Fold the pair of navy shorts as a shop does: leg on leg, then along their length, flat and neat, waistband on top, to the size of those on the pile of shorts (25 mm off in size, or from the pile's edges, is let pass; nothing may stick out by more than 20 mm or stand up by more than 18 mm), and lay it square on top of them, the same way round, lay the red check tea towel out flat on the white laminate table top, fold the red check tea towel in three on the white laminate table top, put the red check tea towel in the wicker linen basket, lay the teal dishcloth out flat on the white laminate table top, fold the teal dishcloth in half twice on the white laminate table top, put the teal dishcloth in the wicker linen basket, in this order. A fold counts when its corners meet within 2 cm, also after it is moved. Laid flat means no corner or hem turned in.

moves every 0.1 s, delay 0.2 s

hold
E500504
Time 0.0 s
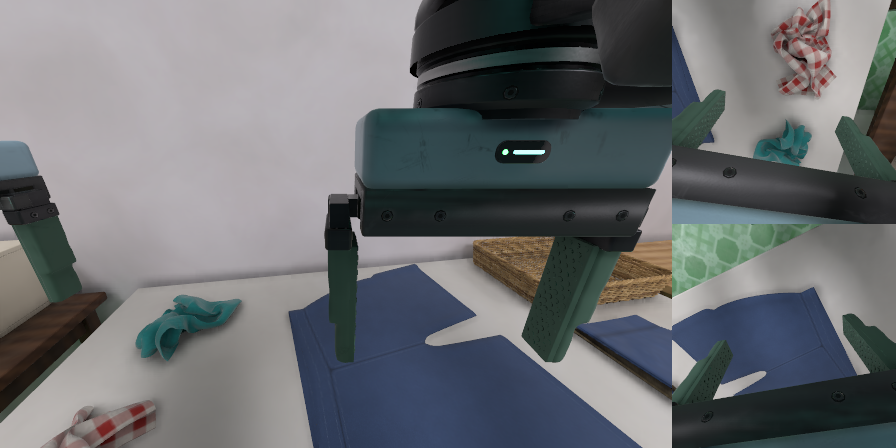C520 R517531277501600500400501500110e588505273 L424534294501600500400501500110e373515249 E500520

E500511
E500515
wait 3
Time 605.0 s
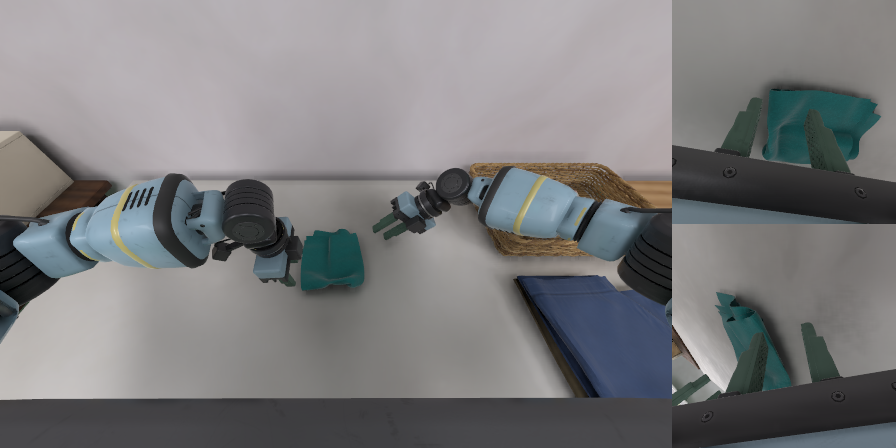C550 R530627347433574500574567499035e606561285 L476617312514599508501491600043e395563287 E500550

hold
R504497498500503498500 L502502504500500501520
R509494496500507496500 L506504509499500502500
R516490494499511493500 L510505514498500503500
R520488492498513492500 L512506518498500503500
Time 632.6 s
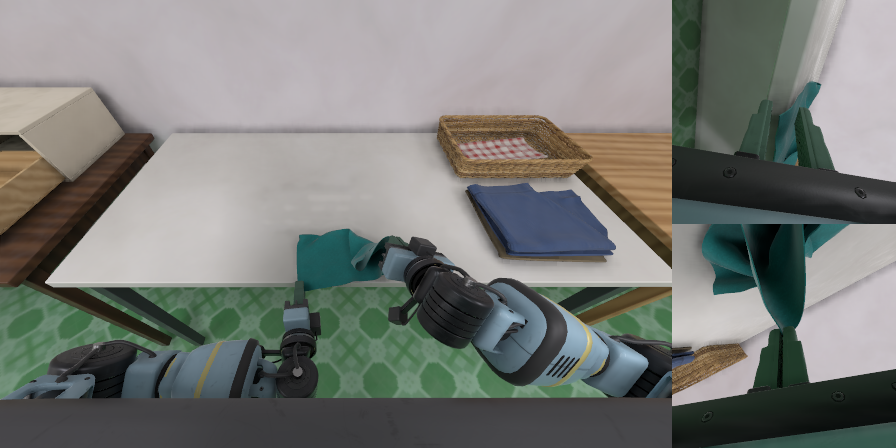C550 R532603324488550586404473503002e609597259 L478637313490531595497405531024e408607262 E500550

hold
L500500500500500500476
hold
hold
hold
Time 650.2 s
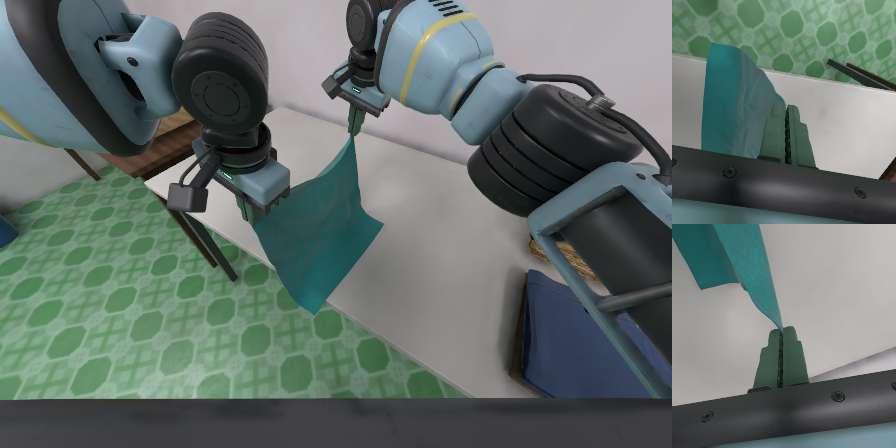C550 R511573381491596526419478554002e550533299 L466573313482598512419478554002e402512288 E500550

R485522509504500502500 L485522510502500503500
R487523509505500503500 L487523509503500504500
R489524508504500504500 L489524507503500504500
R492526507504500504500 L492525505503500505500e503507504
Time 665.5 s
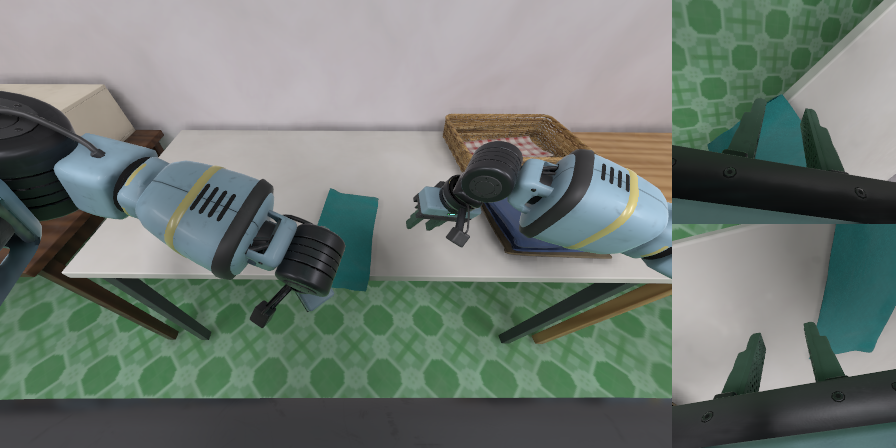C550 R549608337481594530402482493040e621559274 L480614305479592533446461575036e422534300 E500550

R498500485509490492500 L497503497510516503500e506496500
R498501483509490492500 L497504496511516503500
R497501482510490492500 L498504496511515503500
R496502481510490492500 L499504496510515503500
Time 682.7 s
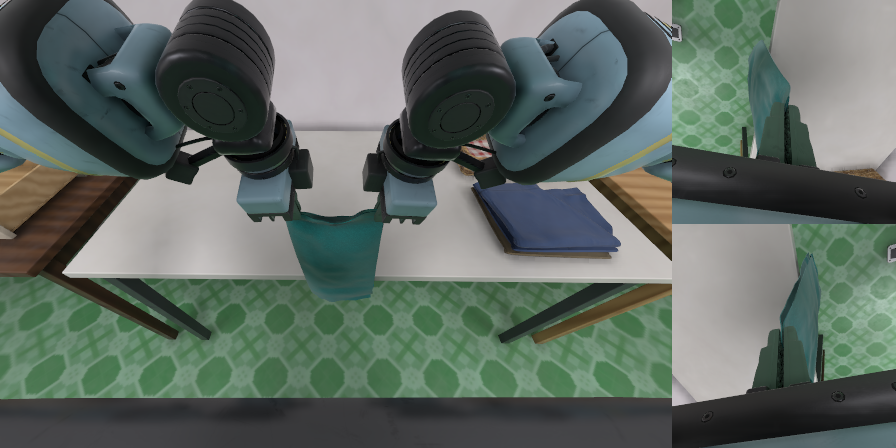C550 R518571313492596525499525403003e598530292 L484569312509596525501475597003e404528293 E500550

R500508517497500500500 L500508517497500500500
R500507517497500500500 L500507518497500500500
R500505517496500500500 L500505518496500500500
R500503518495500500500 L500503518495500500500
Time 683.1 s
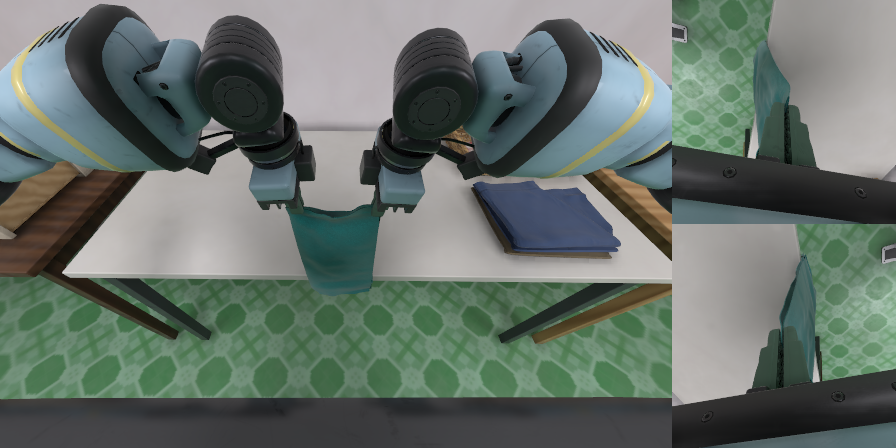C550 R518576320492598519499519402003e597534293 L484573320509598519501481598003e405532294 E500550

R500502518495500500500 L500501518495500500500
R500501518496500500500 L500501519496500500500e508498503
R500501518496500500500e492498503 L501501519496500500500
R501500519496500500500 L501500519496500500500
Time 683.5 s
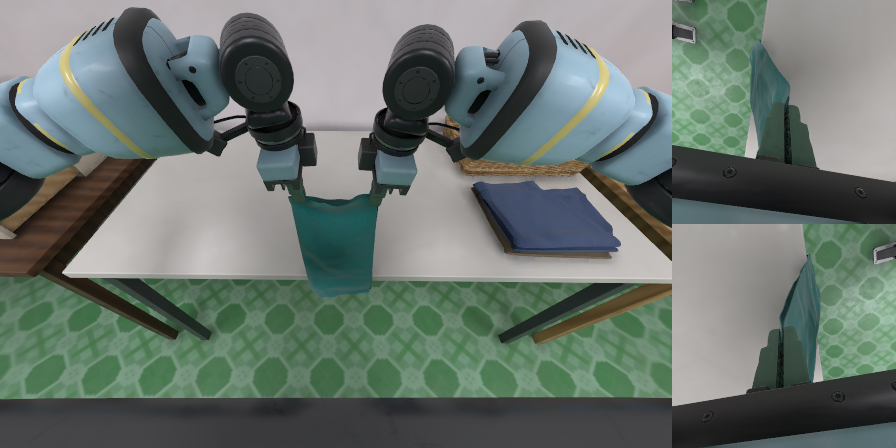C550 R518577328492599512499512401003e594535294 L484575328509599512501488599003e408533296 E500550

R500500519496500500500 L500500519496500500500
R500500518496500500500 L500500519496500500500
R500500519496500500500 L500500519497500500500
R500500518497500501500 L500500518497500500500
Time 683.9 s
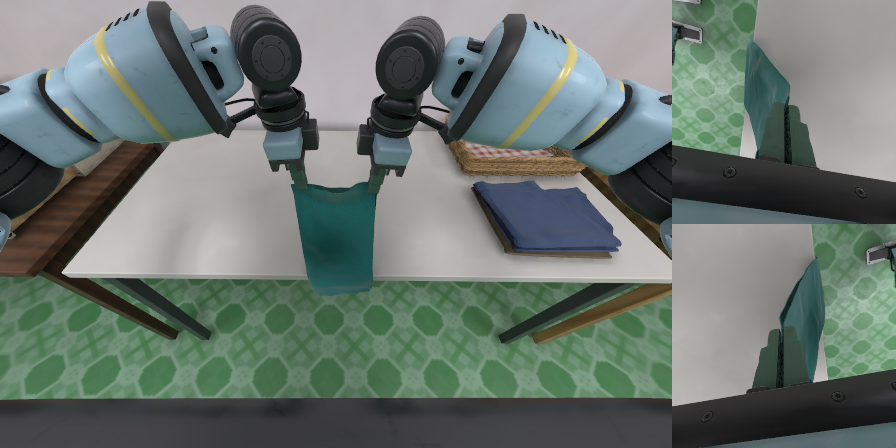C550 R518577336492599506499505400003e589535296 L484575337509599505501494600003e413533297 E500550

R500501514497500500500 L500500514497500500500
R500500510498500500500 L500500510498500500500
R499500505 L500500506
R500500502
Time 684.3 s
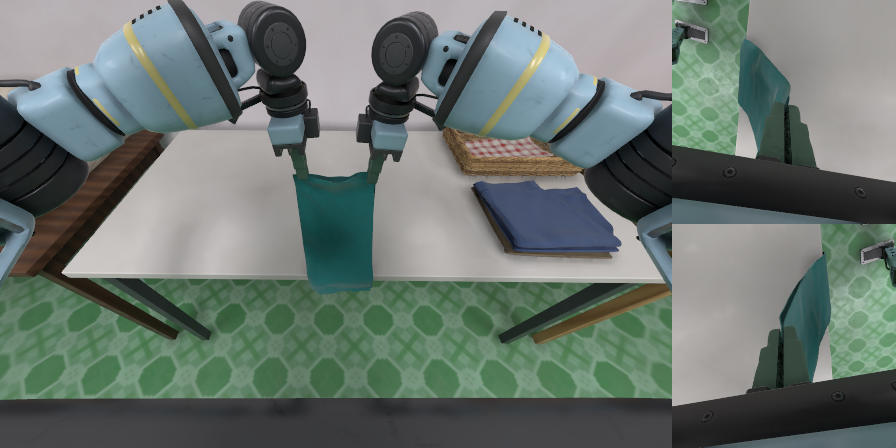C550 R519577343491600501499501400003e584535297 L484575343509600501501499600003e418533299 E500550

hold
hold
hold
hold
hold
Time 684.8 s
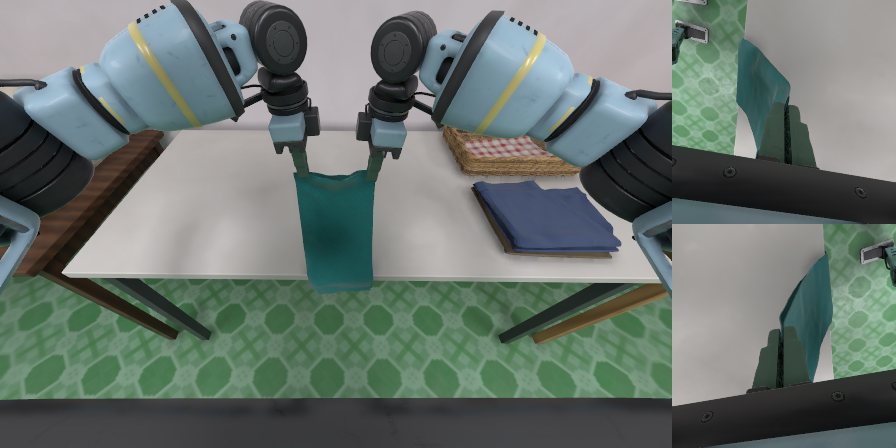C550 R519577344491600501499500400003e583535298 L484575345509600500502500600003e419533299 E500550

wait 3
R500500503 L500500503
R500501507 L500501507
R500501512 L500502512501500500500
R500502515501500500500 L500502515
R499502516502500500500 L501501516501500500500
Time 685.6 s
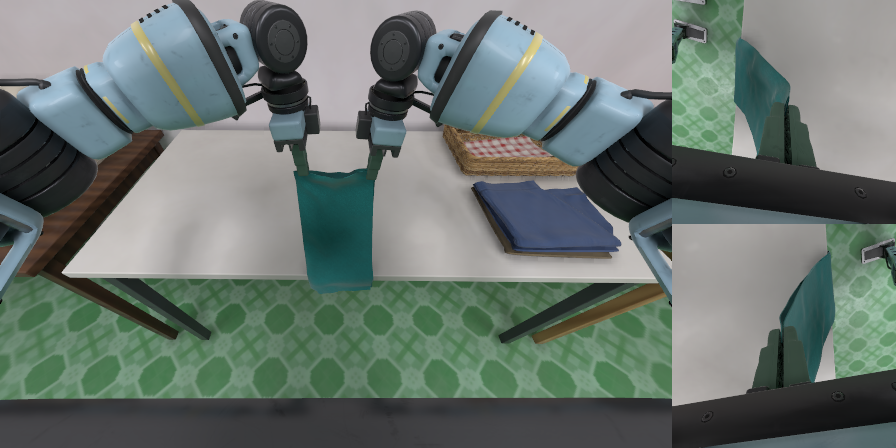C550 R519578346491600500499500400003e582535298 L484575347509600500501499600003e420533299 E500550

R500502516 L501501516502500500500
R500501516502500500500 L500502516
R500501516 L500502516502500500500
R500502516502500500500 L500501516
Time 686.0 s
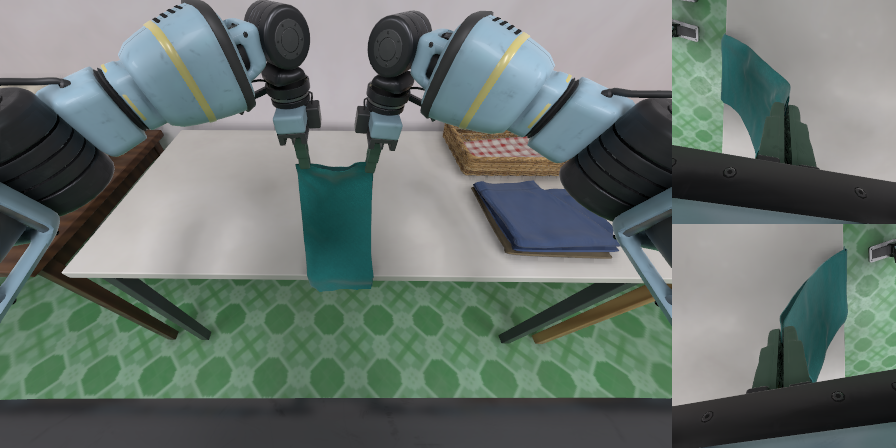C550 R519578353491600502499502400003e578536299 L484576354509600503502497600003e424533300 E500550

R500502515 L500501515501500500500
R500501513 L500501512501500500500
R499500509501500500500 L500501509502500500500
R500500505
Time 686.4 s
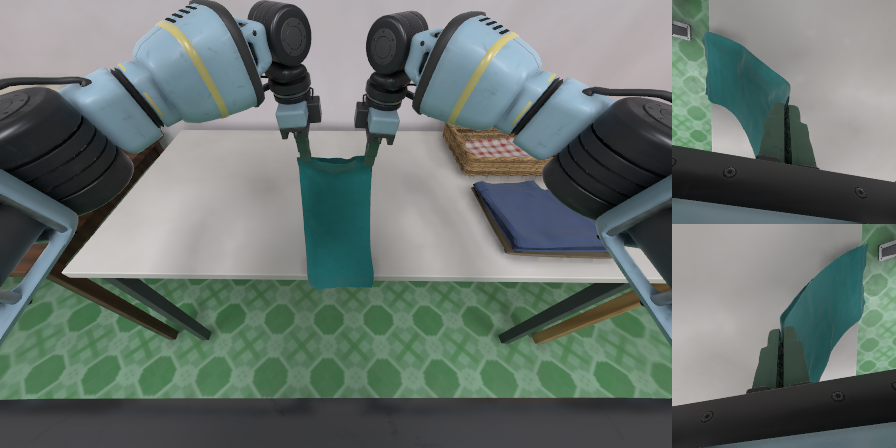C550 R519579359491600504499504400003e573536299 L484576360509600504501496600003e430533301 E500550

L500500501
hold
hold
hold
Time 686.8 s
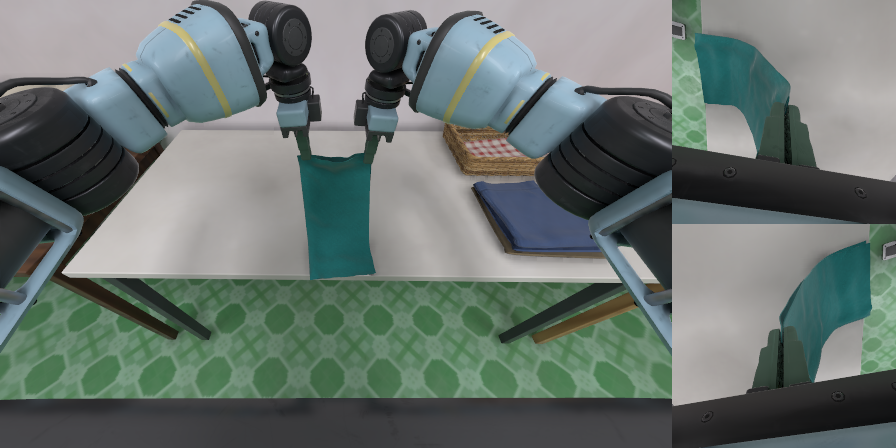C550 R519579362491599505499505400003e571536300 L484577362509599506501494600003e431534301 E500550

hold
hold
hold
hold
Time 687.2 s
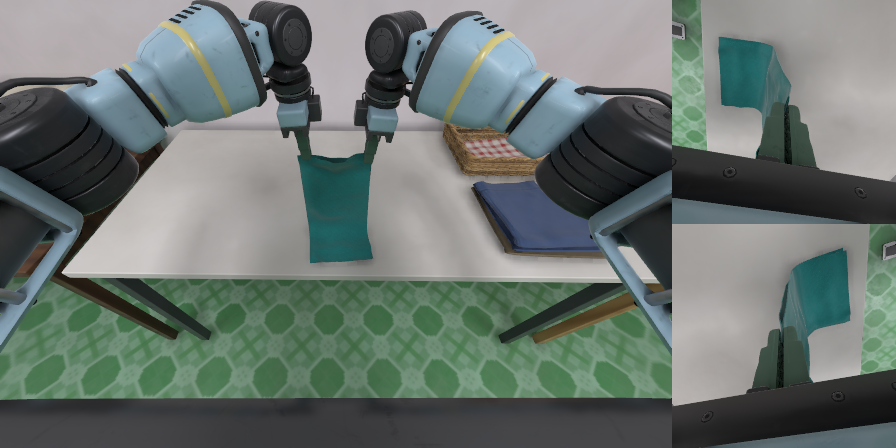C550 R519579362491599505499505400003e571536300 L484577362509599506501494600003e431534301 E500550

hold
hold
hold
hold
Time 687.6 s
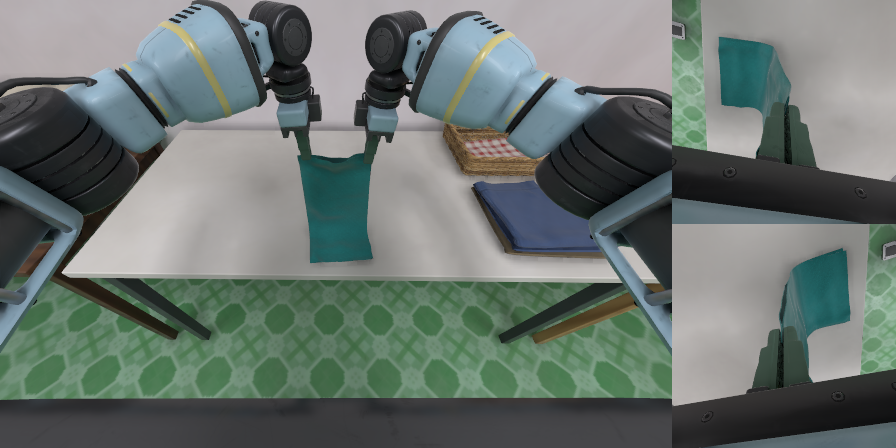C550 R519579362491599505499505400003e571536300 L484577362509599506501494600003e431534301 E500550

hold
hold
L500501501
R500503503501500500500e501497499 L500503503501500500500
R500507506503500500500 L501506506502500500500e502498500
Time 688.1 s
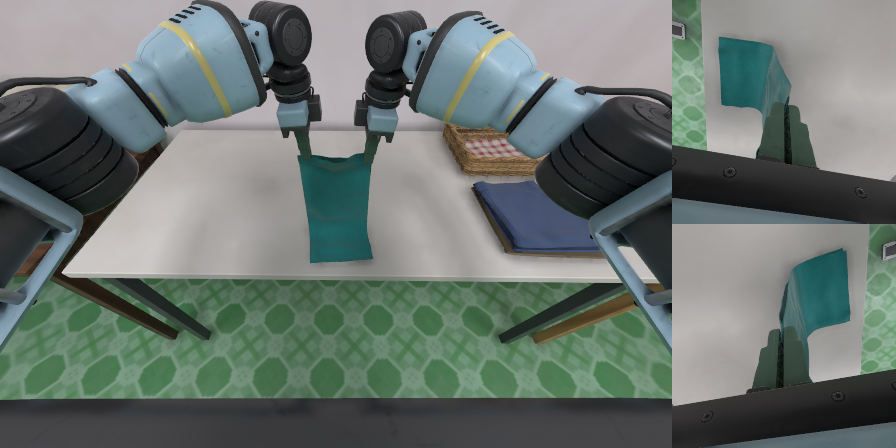C550 R519579362491599505499505400003e571536300 L484577362509599506501494600003e431534301 E500550

R500511509504500500500 L500511509504500500500e499501500
R500514512505500500500 L500513511506500500500
R500516512506500500500 L500517511506500500500
R500515512507501500500 L500515511506500500500
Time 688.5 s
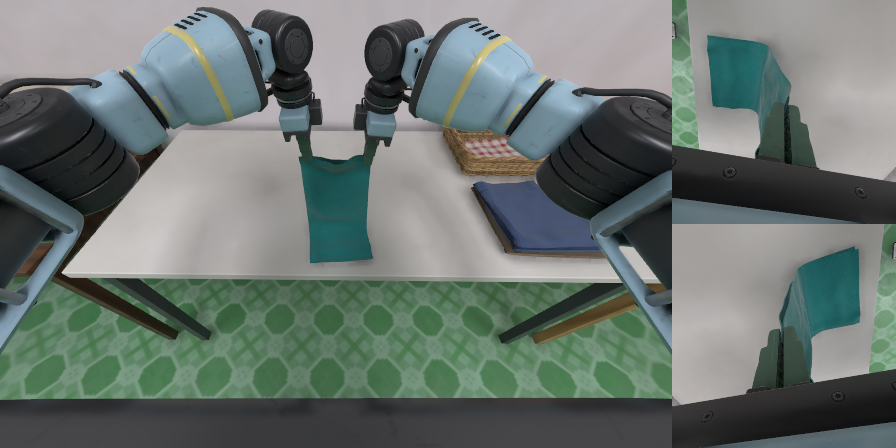C550 R519582364491599509499509400003e571535300 L484579364509599509501491600003e431534301 E500550

R500517509508501500500 L500517509508500500500
R500518507509500500500 L500518507510500500500
R500518505510500500500 L499518504510500500500
R500518503511500500500 L500518502510500500500
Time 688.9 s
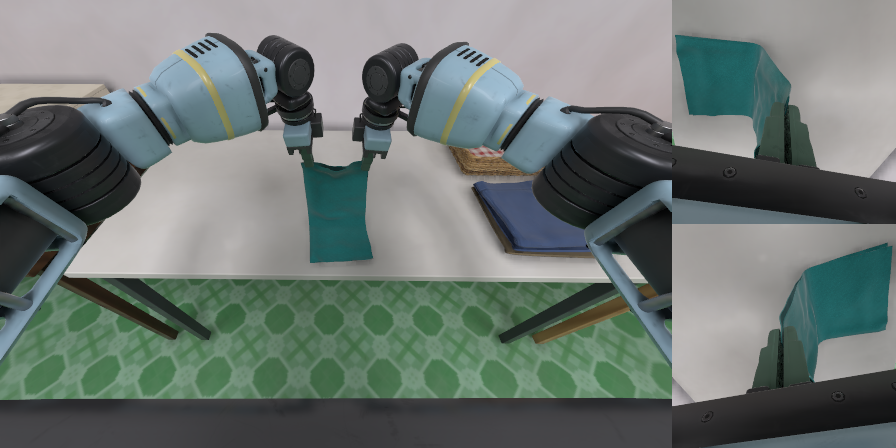C550 R519589369491598519499519402003e573539300 L485586369509598519501481598003e429537301 E500550

R501517500511500500500 L500517500511500500500
R501515498512500500500 L500517496511500500500
R501513494512500500500 L500514492512500500500
R500510490512500500500 L500510489512500500500
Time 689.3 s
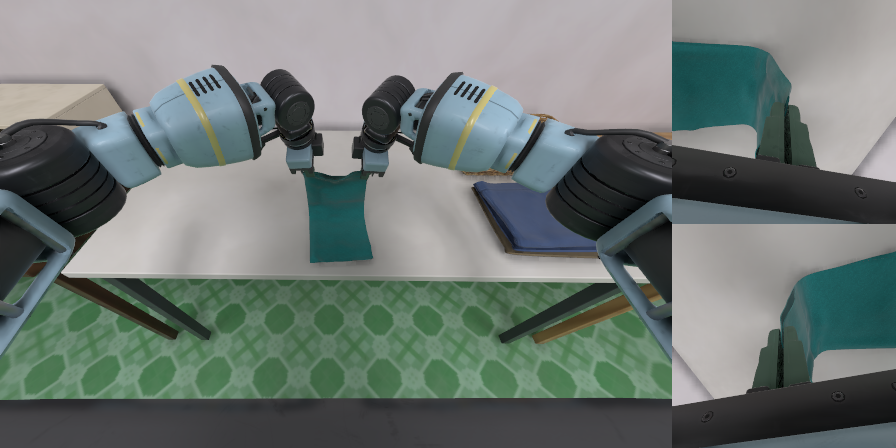C550 R519596370492594534499534406003e579544299 L484594370509594534501466594003e423542300 E500550

R500507487512500500500 L500508486512500499500
R500506487511500500500 L500507486511500499500
R501505489509500500500e511501496 L500505489509500500500e489501496
R501503492507500500500 L500504492506500500500
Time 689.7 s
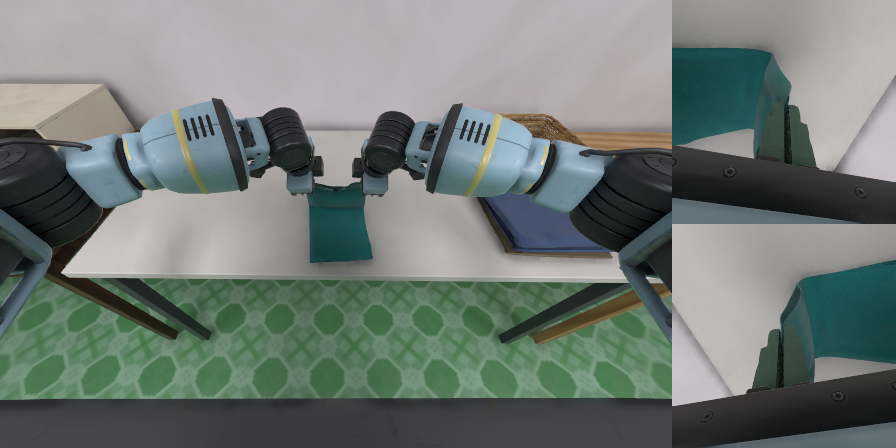C550 R519601365492585552499552415003e587547296 L484599364509585552501448585003e414545298 E500550

L500502496503500500500
R500502499 L500502498
hold
hold
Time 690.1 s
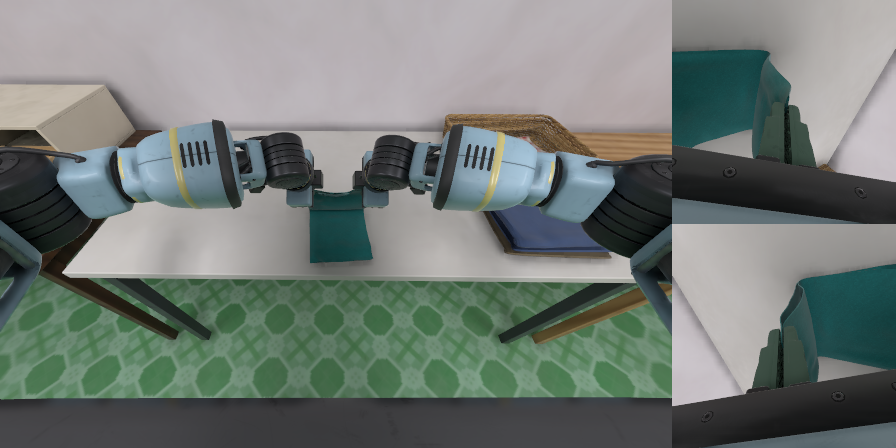C550 R519603362492581559499559419003e591548295 L484601362509581558501441581003e411546297 E500550

hold
hold
hold
hold
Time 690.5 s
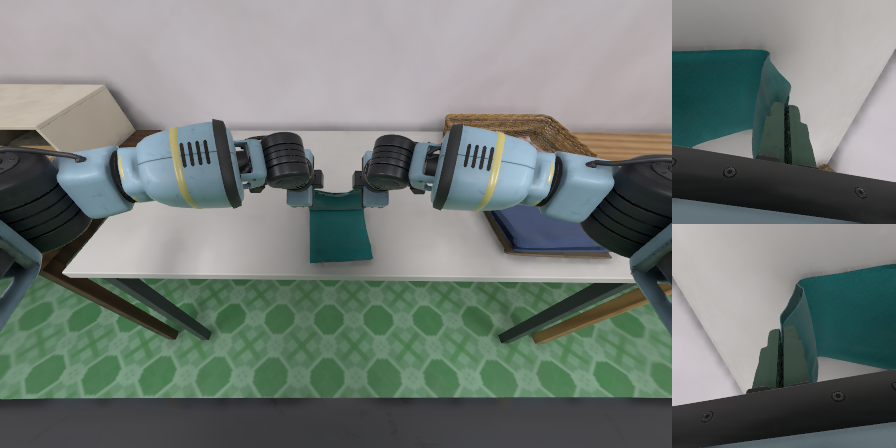C550 R519603363492581558499559419003e591548295 L485601362509581558501442581003e411546297 E500550

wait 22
R501500497502500500500 L501500496503500500500
R501500493505499500500 L502501492505500500500
R503501489507499500500 L503502487507499500500
R503502487508499500500 L503502484508498500500
R504503485509498500500 L503503482509498500500
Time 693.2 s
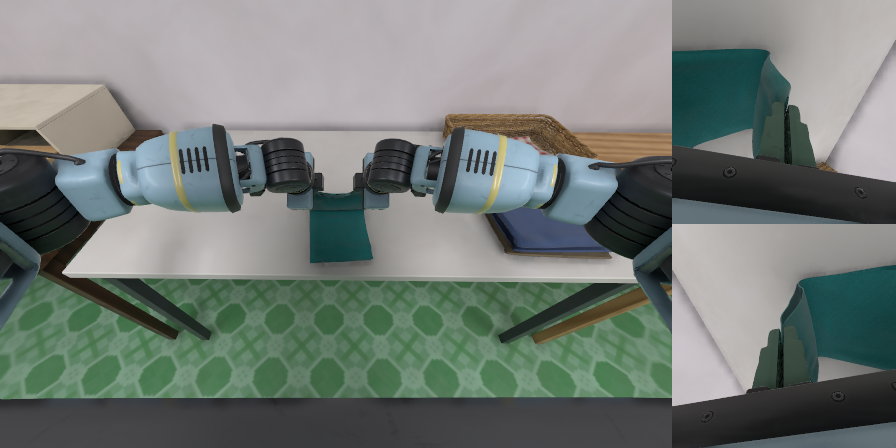C550 R519603361491579561499561421003e592549295 L485601360509579561501439579003e410547297 E500550

R503503485509498500500 L503503483509499500500
R503505485509499500500 L503505483509499500500
R503507486509499500500 L503507483508499501500
R503508487508499500500 L503509484508499501500e504508501
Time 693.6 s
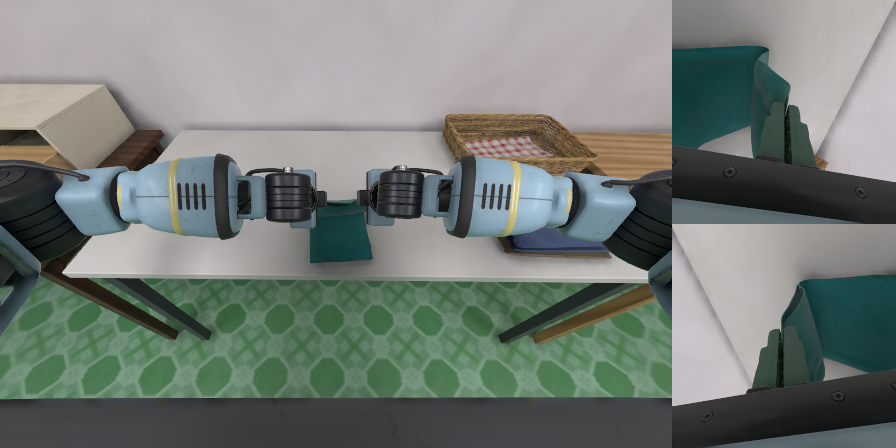C550 R520604356490572569501570428003e598551292 L486602353508571570499430572003e409550296 E500550

R502509487508499500500 L503510485508499500500
R502511487508499500500 L502511486507499500500
R501511488508499500500e503511496 L501511486507499501500
R501513488507500500500 L501513487508499501500
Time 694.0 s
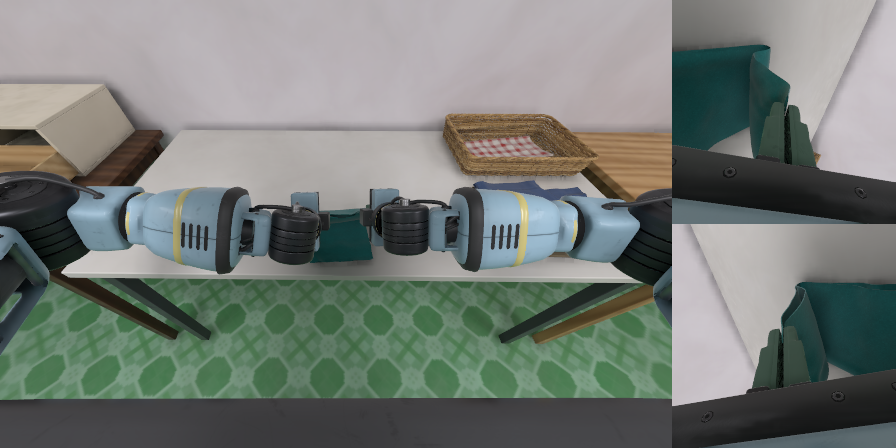C550 R522607349488561578502579438003e601556289 L487605345506561579498421561003e409554296 E500550

R501513488507500500500 L502514487507500500500
R501514489507499500500 L502515488507500500500
R501515490507499501500 L501515489507499500500
R502516491507500501500 L501516490506499501500
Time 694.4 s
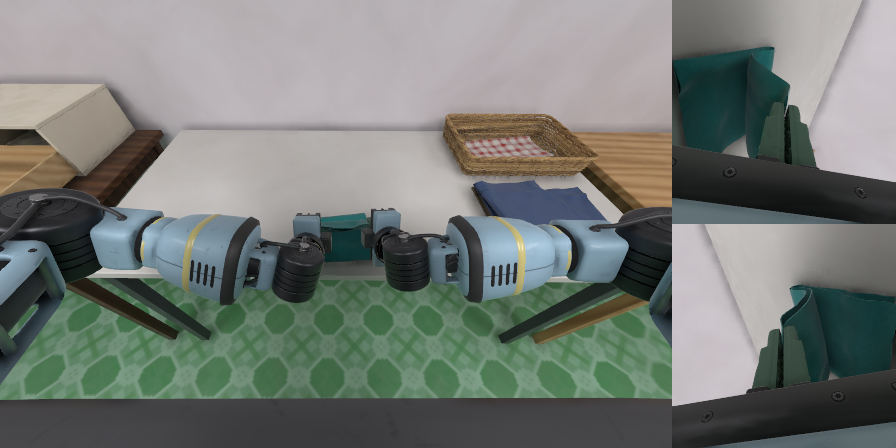C550 R522612343488552584502585448003e602562288 L488611339505552585498415552003e412560295 E500550

R501514491506500500500 L501515491506500501500
R500512493505500500500 L501512493505500500500
R500509495504500500500 L500509494504500500500e505506499
L500505497
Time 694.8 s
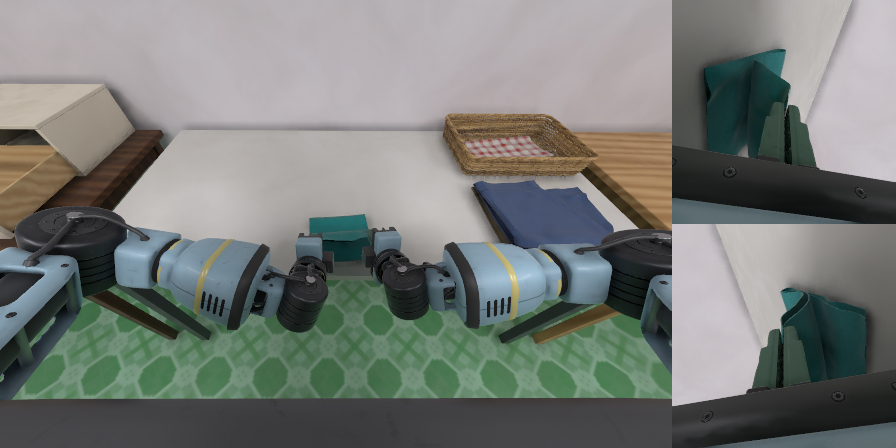C550 R523618339487545589502589455003e602569285 L488616335504545589498411545003e414567294 E500550

hold
R500500500
R500500500
L500499501
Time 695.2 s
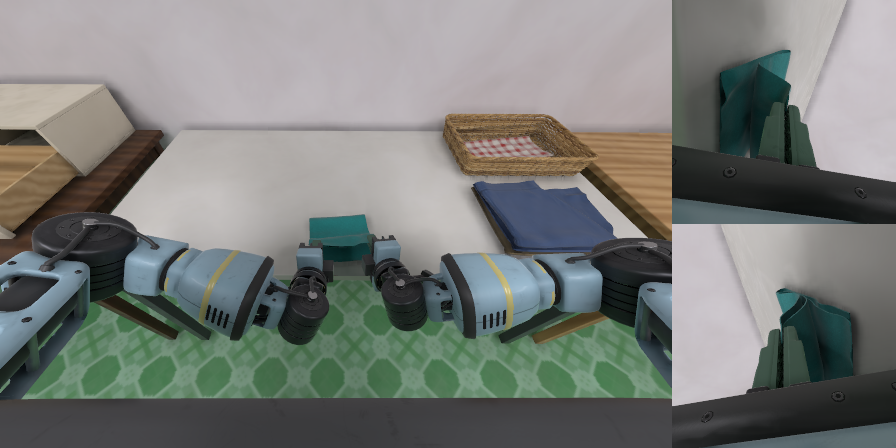C550 R523621338487541590502591459003e602572284 L488620334504540591498409540003e416569294 E500550

R500497503499500500500 L500496503499500500500
R500494506497500500500 L500493506497500500500
R500490510494500500500 L500490510494500499500
R500487512493500500500e501481507 L499487513493500499500
R500485514493500500500 L499485514493500500500
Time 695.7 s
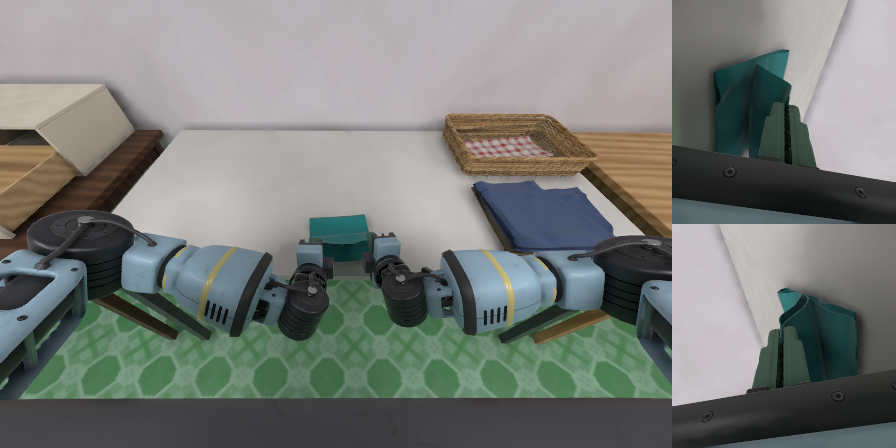C550 R523620339487542590502590457003e602570285 L489618335504542590498410543003e415567294 E500550

R500486514493500499500 L499485514493500500500
R500486514493500499500 L500485514493500499500
R499486514493500500500 L500485515493500499500
R499487514492500500500 L499487515492500500500e498482503
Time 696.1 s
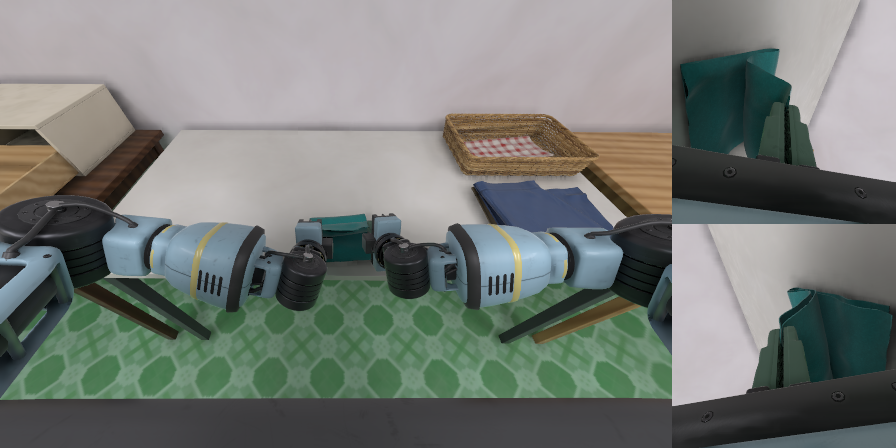C550 R523615344487550585502586449003e602563287 L488613340504551586498414551003e413561295 E500550

R499487515491500499500 L499487515492500500500
R500487515491500499500 L499486515492500500500
R499487514492500500500 L499486515491500499500
R499487514492500500500 L499486516492500499500
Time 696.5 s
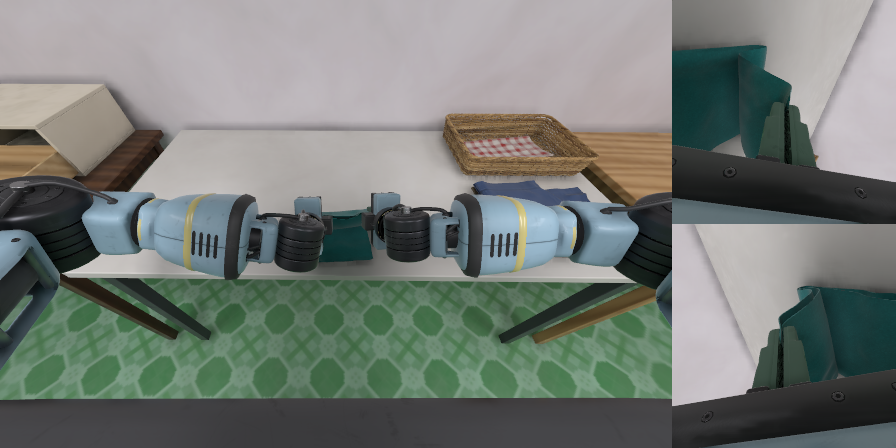C550 R522608351488561578503579439003e601555290 L488606347505561579497421561003e411554296 E500550

R499487515492500500500 L499487515492500500500
R499488515491500499500e490483506 L499488515491500500500
R499489515491500499500e489483506 L499489516491500500500
R499489516491500500500 L499489517492500499500
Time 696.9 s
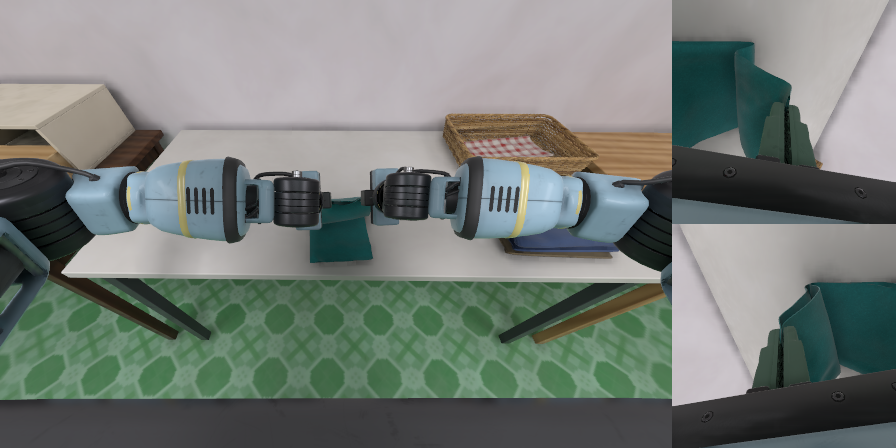C550 R522603357488570570503571430003e599549292 L488600354505570571497429570003e411549297 E500550

R499491516492500500500 L499490516492500499500
R499491516492500500500 L499490517492500500500
R499491517492500499500 L500491518492500500500
R499492518492500499500 L499492518492500499500
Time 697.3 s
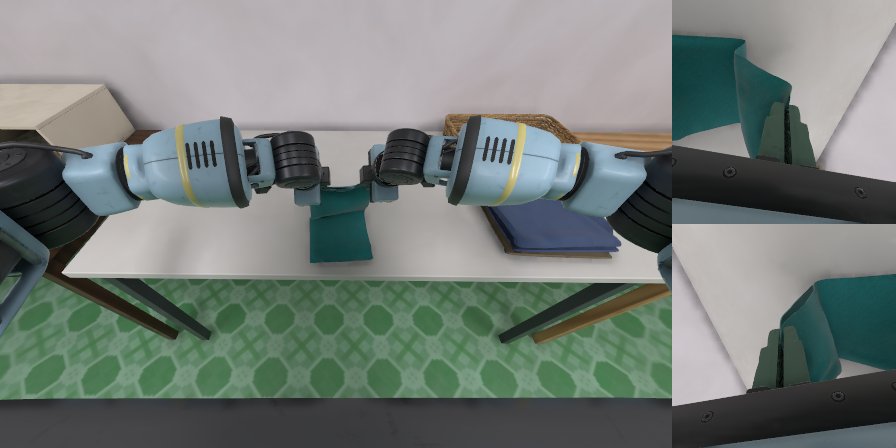C550 R522598364488579560504561421003e594544294 L487596361506579561496439579003e414545298 E500550

R499493517492500500500 L499492518492500499500
R499495514493500500500 L499493515494500500500
R500495510495500500500 L500495510495500500500
L499498505
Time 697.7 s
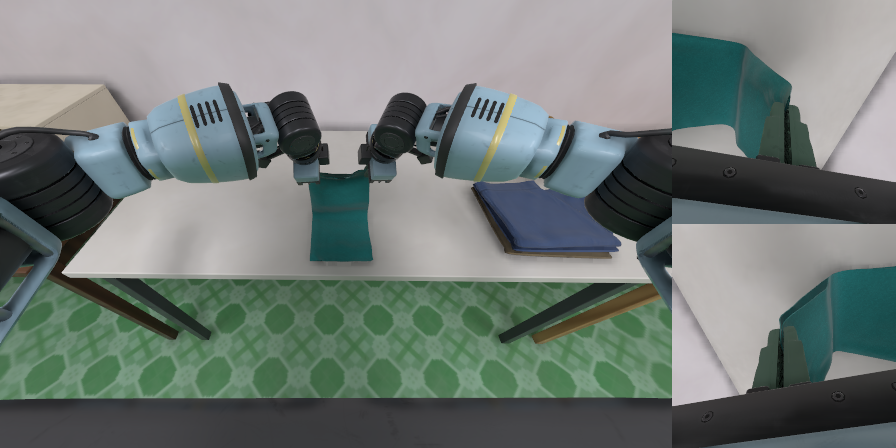C550 R521595372489586550504551414003e587541297 L487592369507586551496449586003e419543299 E500550

R500499501
L500500500
hold
hold
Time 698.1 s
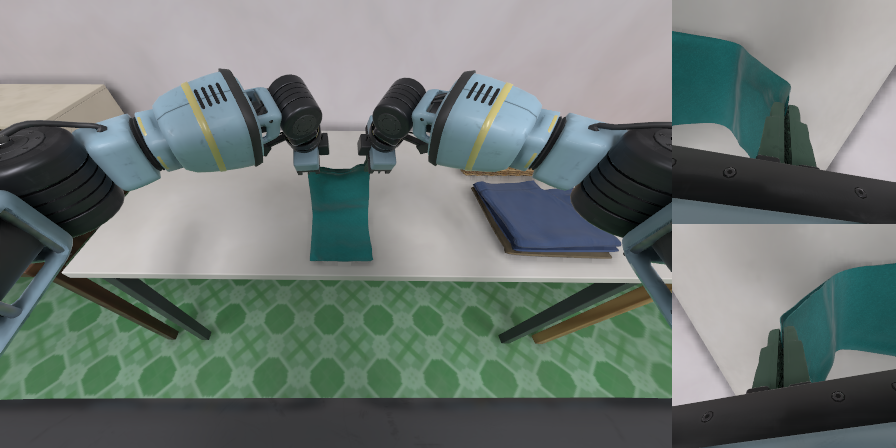C550 R521594375489588546504547412003e584541298 L487591372507588547496453588003e422542300 E500550

R500502497501500500500 L500502497501500500500
R500503494503500500500 L500504493503500500500e495498500
R501505490505500500500 L500506490505500500500
R501507488506500500500e513500496 L501506488506500500500
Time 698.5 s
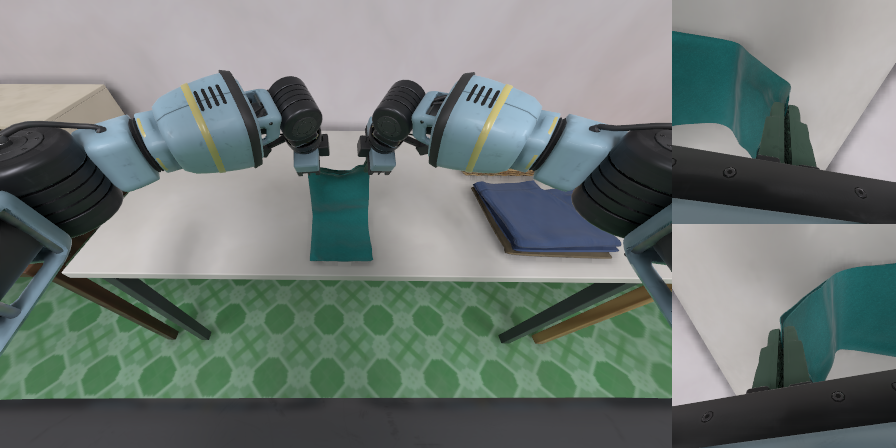C550 R521594374489587547504548412003e585541297 L487592371507587548496452588003e421542300 E500550

R501508487506500500500 L501508486507500501500
R501507488506500500500 L501508486507500501500
R501509487506500501500 L500510486506500500500
R501509487507500501500 L500509487506500500500
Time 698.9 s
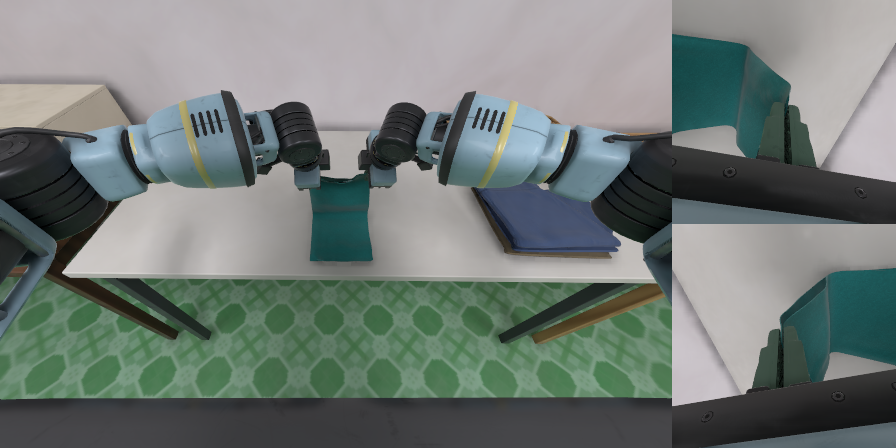C550 R521597369489583554504555417003e590542296 L487594366506583555496445583003e417542299 E500550

R501509488507500500500 L501510487506500500500
R501509488506500500500 L501510488506500501500
R501510488506500500500 L501510488506500501500
R501510489506500500500 L501510488506500500500
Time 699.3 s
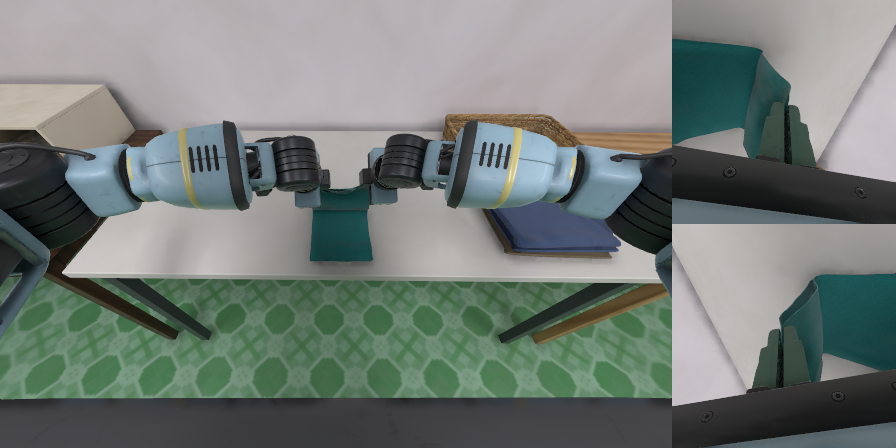C550 R522601363488577563504564423003e595545294 L487599360506577564496436577003e413545298 E500550

R501510489507500500500 L501511488506500500500
R500510489507500501500 L500511488507500500500
R501510489506500501500 L500511488507500501500
R501511489506500500500 L501511489506500501500
